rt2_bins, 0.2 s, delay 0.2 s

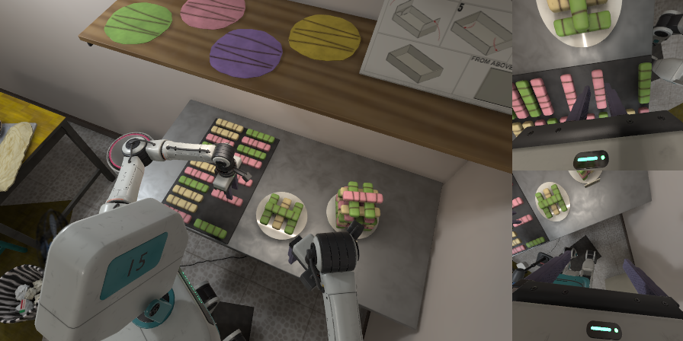R 383 -179 412, 0 0 -100, 0 -100 0, 128. L 435 278 94, 0 0 -100, -87 -49 0, 36. Base. Camera 212 -228 1175, 28 42 -86, 80 -60 -3

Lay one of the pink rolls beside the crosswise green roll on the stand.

0 128 128 128 128 128 128 0 125 132 120 128 128 128 184 128 128 128
